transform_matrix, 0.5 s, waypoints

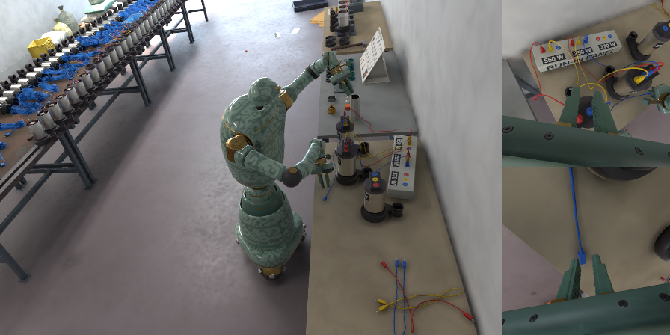R 464 -52 61, 31 -33 -89, 95 20 25, 19. L 455 347 387, 60 -22 -77, -34 -94 1, 20. Base. Camera 1117 -1447 1428, -49 62 -61, 85 51 -17
right matrix: -0.091 0.947 0.308 0.464 0.923 0.196 -0.330 -0.052 -0.373 0.255 -0.892 0.061; gripper: 0.019
left matrix: 0.722 -0.342 0.601 0.455 -0.259 -0.940 -0.224 0.347 0.642 0.006 -0.767 0.387; gripper: 0.020
base: 0.000 0.000 0.000

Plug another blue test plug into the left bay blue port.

right matrix: -0.088 0.940 0.330 0.467 0.821 0.257 -0.510 -0.087 -0.564 0.226 -0.794 0.020; gripper: 0.025
base: 0.000 0.000 -0.001
